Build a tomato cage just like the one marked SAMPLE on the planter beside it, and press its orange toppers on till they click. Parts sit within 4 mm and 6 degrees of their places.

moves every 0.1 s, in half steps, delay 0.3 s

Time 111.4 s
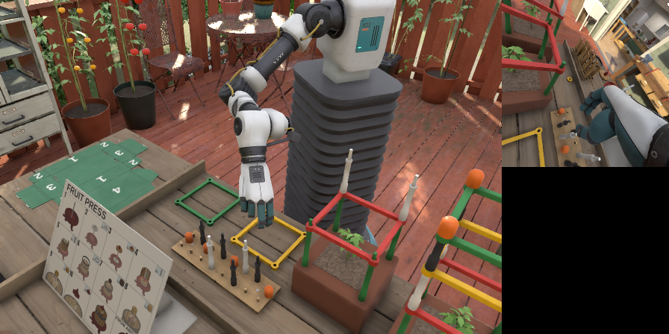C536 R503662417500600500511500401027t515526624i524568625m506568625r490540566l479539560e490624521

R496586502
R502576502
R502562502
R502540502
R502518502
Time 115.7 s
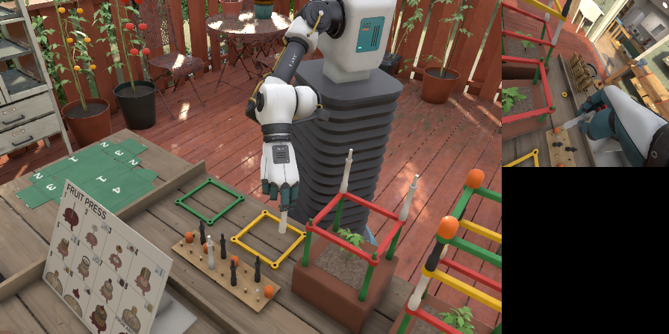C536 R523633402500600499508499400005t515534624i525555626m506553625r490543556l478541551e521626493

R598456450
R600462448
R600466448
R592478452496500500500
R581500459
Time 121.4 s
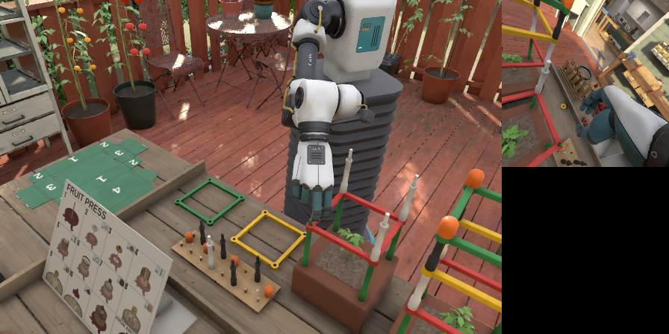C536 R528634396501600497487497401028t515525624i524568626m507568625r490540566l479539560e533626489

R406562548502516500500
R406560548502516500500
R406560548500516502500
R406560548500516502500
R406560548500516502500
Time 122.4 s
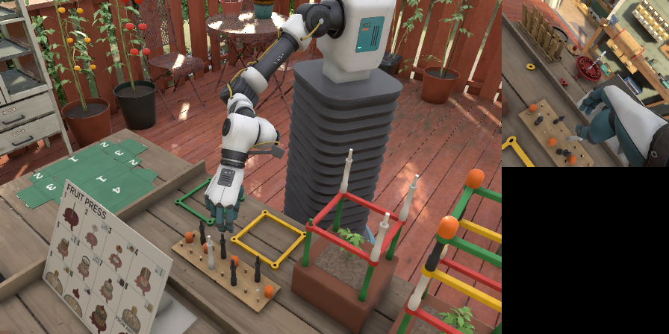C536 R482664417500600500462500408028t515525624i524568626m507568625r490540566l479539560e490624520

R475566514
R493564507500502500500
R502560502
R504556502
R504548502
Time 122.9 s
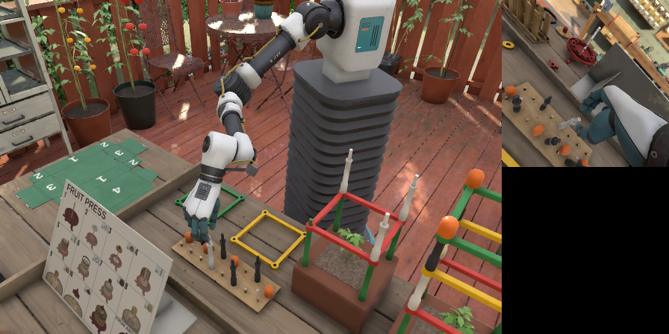C536 R472681421500600500457500410028t515525624i524568626m507568625r490540566l479539560e489626525

R502534502
R502516502
hold
hold
R500498502
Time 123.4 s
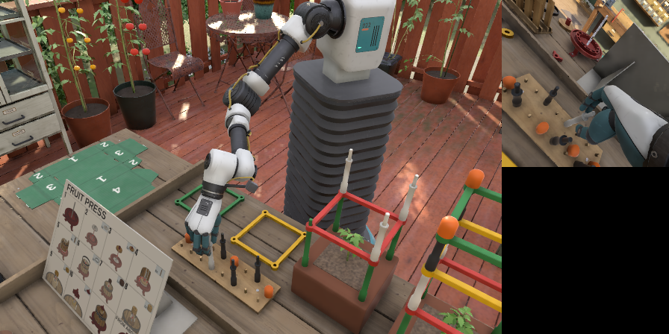C536 R473690421500600500457500410028t515525624i524568626m507568625r490540566l479539560e495632524

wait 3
Rt500504500i500494500m500495500
hold
Rt500504500i500493499m500495500
Rt500504500i500493499m500495500
Ri500494500m500495500
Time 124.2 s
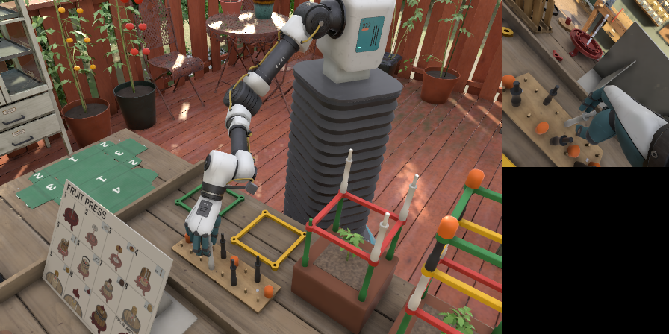C536 R472690421500600500457500410023t515527624i524565626m507566625r490540566l479539560e496633524

Rt500504500m500495500
Rt500504500i500495500m500495500
Rt500504500i500494500m500495500
R502496502t500499500i499499500m500495500
Rt500501500i499498499
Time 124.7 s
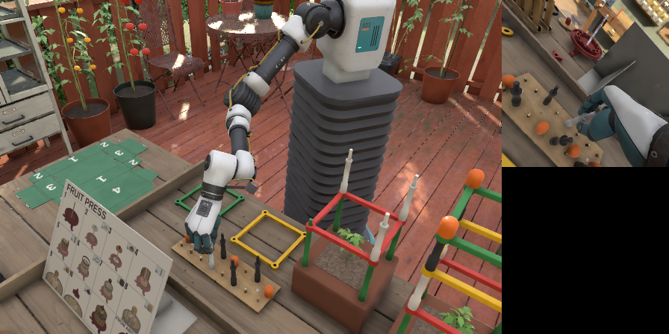C536 R472690421500600500457500410010t515532624i524557626m507558625r490540566l479539560e496633524

Rt501507498i499496498m500499499r500500499
Rt501512497i499494498m499498498r500500497l500500497
R502494502l501500497
R502478502r500500497
R504460502t502508498i498493498r500500497l501501498
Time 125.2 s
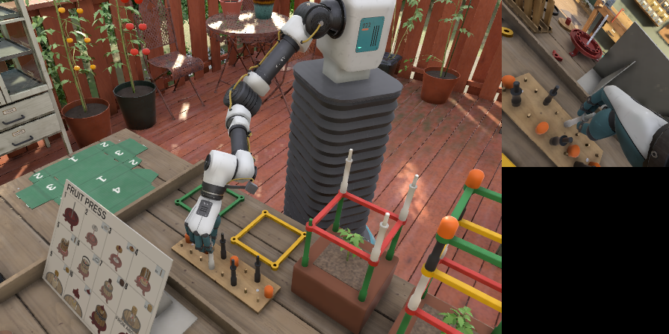C536 R472690421500600500457500410006t515533625i524555626m507554625r490540566l479539559e496633524

R506444500r500500497l500500498
R514436499
R532426493500496500500r500500497l500500498
R551418488500494500500
R569410482500492500500
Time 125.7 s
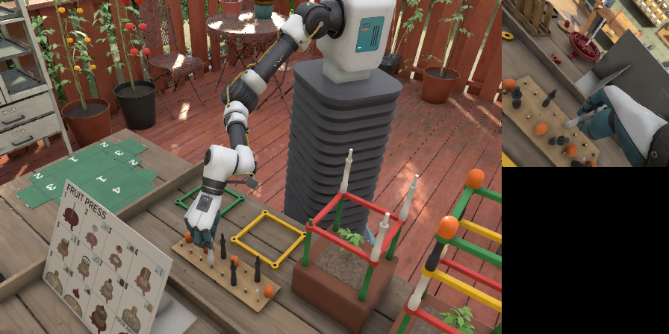C536 R473683421500600500457500410005t514534624i524555626m506554625r490540561l479540555e491628525

R579410480500490500500r500501498l500501498
R584410477500490500500
R586412477500490500500
R587412479500490500500r499502499l500501499
R585412479498488500500
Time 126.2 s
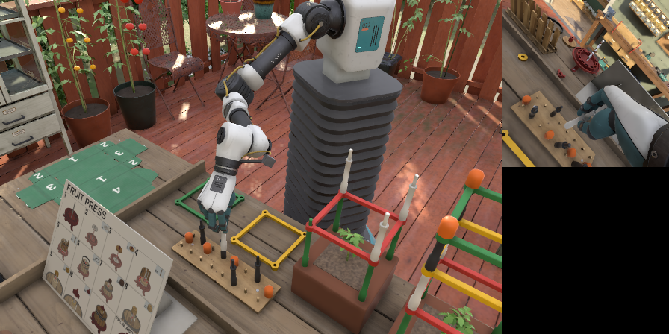C536 R489662417500600499463499407005t514534624i524555626m506554625r490541557l478541552e491626521

R585412479498488500500
R584412477498490500500
R584412477500490500500
R587412479500490500500
R585412479500490500500
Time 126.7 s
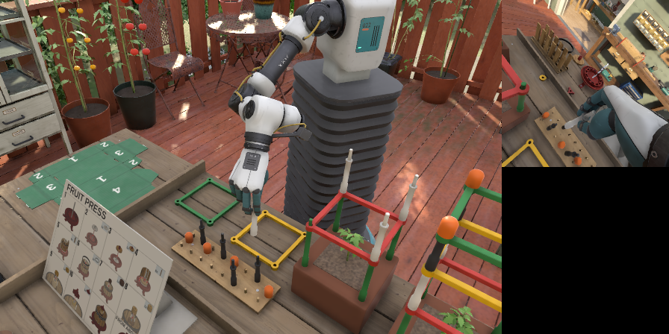C536 R507644412500600498471498404005t514534624i524555626m506554625r490542557l478542551e506630507

R585414479498490500500
R579432482498490502500
R573454484498490502500
R547492490
R522516496
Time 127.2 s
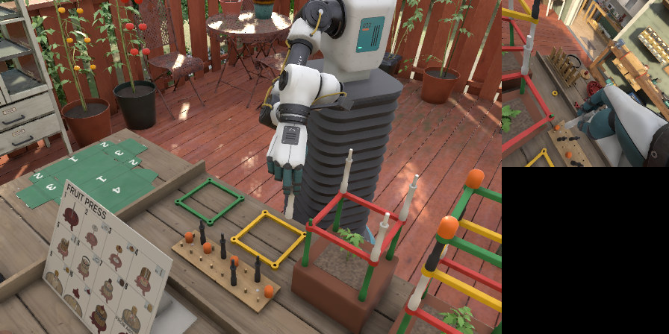C536 R527624406500600497479497402005t514534624i524555626m506554625r490542557l478542551e529627491

R504524502
hold
hold
hold
hold
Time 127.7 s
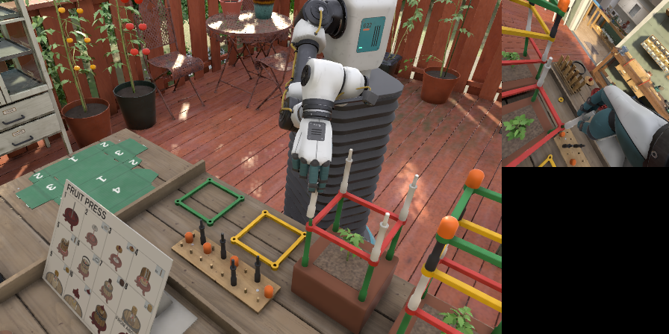C536 R534624404499600497482497402005t514534624i524555626m506554625r490542557l478542551e535628490

hold
hold
R498502502500500494500
R496506502499500488500
R496506502
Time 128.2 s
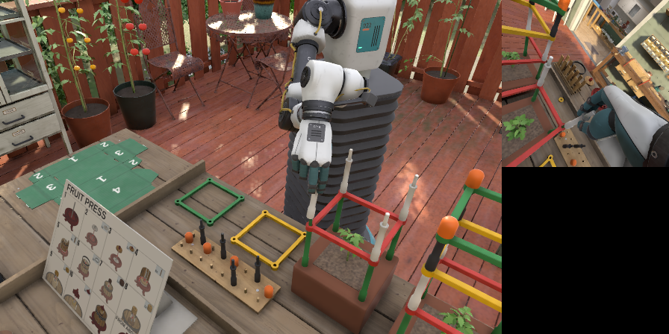C536 R535624404499600497482497402005t514534624i524555626m506554625r490542557l478542551e535628490

R500504502
R504506504
R504512504
R502514504t503509497i498492497m500499499
R500514502
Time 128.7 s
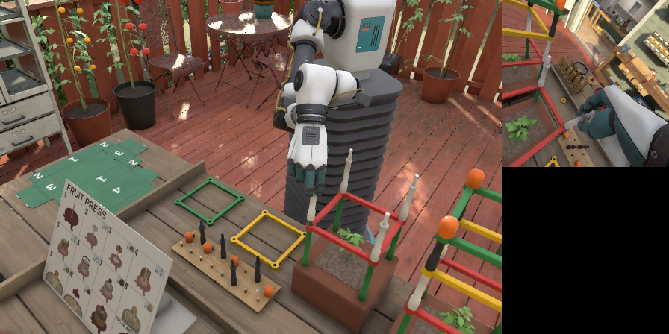C536 R534626404505600497482498402005t514534624i524555626m506554625r490542557l478542551e532629491

R500512502
R500510502
R502508504
hold
Rt503510498m500498500r500501499
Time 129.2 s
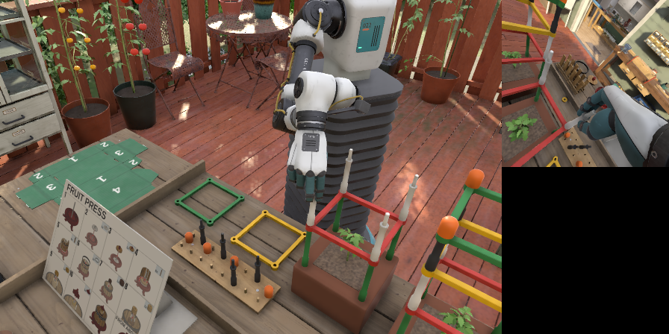C536 R534631404504600497482498402005t514534624i525554626m506554625r490542557l478542551e531631493

R502500502t503511497i497492497
Rt503512496i497491496m500497499
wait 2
Rt504512497
hold
Rt502506499i499495499m500499500
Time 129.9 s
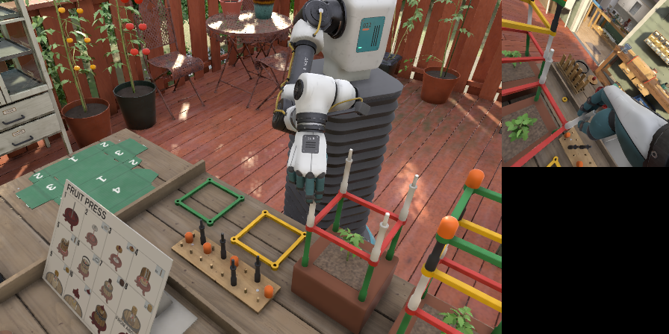C536 R534631404504600496482497402005t514534624i524555626m506554625r490543556l478542551e531631493

Rt500500499i500499500m500499500
Rt500498500i500502500m500502500
Rt500496500i500504500m500504500
Rt501490500i501514499m500514500r500499502l500499501
Rt501488500i499516499m500515500r500497503l500500503
Rt501495500i499510499m500510500r500498506l500499503
Ri499503500r500499504l501498506
hold
Rr500500502l500500503
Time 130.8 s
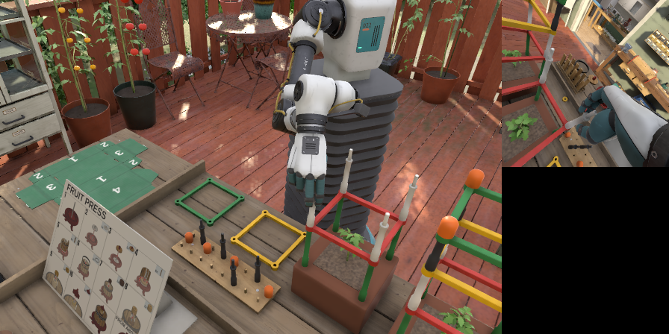C536 R534631404504600497482498402032t514522624i524570625m506569625r490540559l478541554e531631494

R500484502r500500502l500500502
R500462502r500500502
R502434502r500500502
R502412504r500500502l501500501
R502398504r500500502
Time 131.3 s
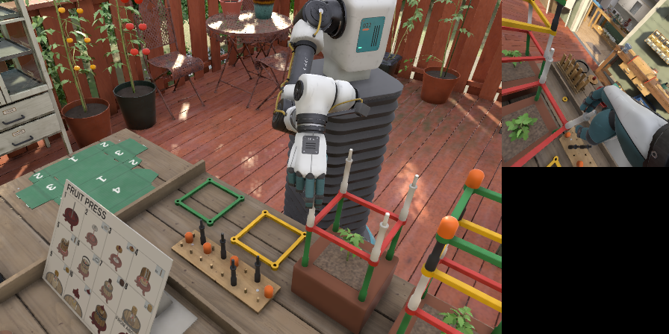C536 R534629404505600497482498402030t515524624i523570625m506569625r490540564l478539559e532630492

R502392504
R498414520498502500500
R492454547494508500500
R482508572492514503500
R479552584490518503500
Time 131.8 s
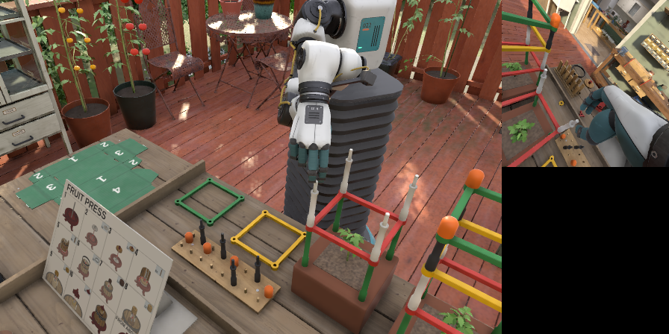C536 R534609404505600496482497402030t515524624i523570625m506569625r490540566l479539560e535619484

R481582586492518501500
R487590583494516500500
R492594579498514500500
R496598577500514500500
R500600572504514500500
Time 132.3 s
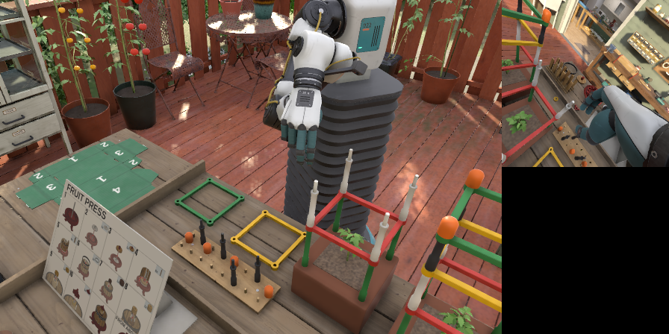C536 R530617421502599489470490405030t515524624i523570625m506569625r490540566l479539560e518633501

R502600572506512500500
R502602570506512500500
R502602570506512500500
R501602568506512500500
R504602570508512499500
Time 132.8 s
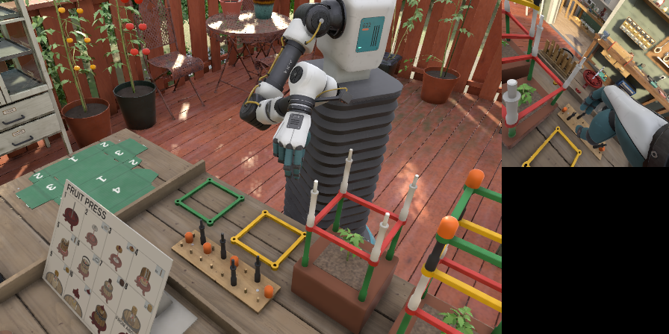C536 R528644440501600490459492409030t515524624i523570625m506569625r490540566l479539560e506642526

R501604568508512499500
R501608564508516499500
R500610556506518500500
R502612550506522500500
R501608542506522502500
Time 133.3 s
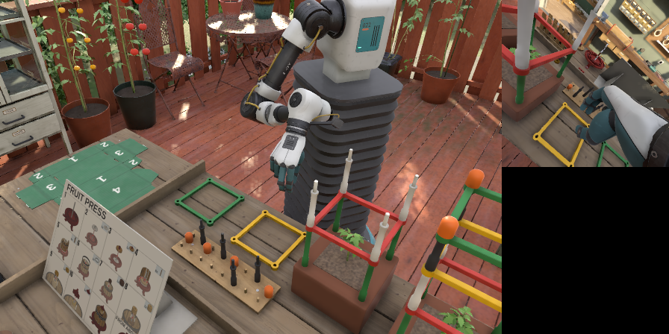C536 R528666455501600495450496413030t515524624i523570625m506569625r490540566l479539560e511651549

R500602530506518502500
R501586518502512502500
R501566508
R502542504500502500500
R502518500
